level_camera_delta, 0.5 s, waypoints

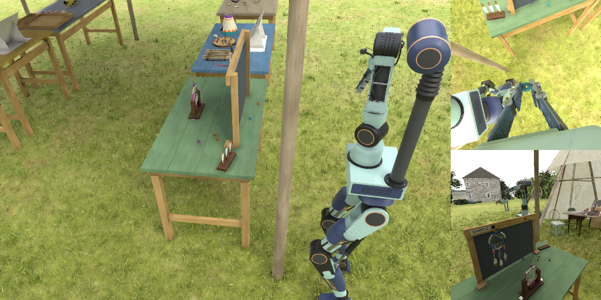R 640 883 1588, -32 94 9, 25 -1 97, 21. Base. Camera 1360, -3 62 78, 100 5 0

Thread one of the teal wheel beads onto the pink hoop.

R499500500500500501494 B506429606
